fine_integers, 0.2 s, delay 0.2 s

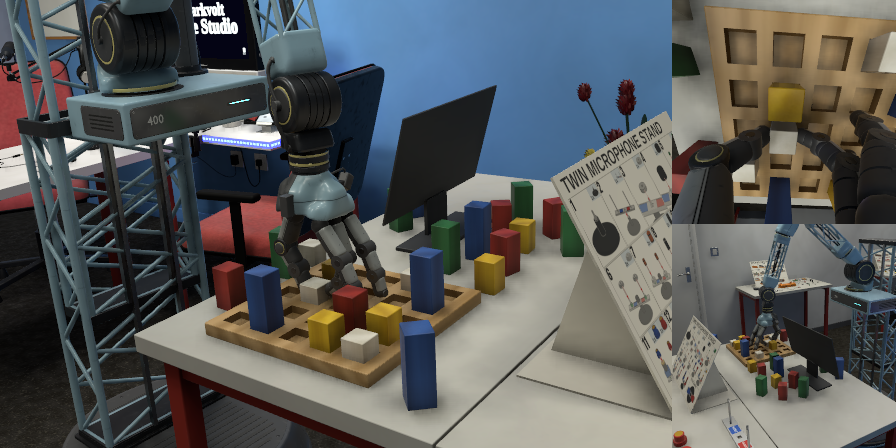R 603 -88 850, 1 -1 -100, 100 9 0, 29, tips 0 -28 175, 30 95 176, 0 25 177, -30 95 176. Camera 1394 -863 1302, -66 68 -31, 73 67 -7
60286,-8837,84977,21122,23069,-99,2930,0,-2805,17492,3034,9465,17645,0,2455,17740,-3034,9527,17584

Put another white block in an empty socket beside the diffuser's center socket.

60339,-8912,84965,21132,23060,-78,3577,0,-3235,17527,3034,9460,17650,0,2869,17816,-3034,9498,17596
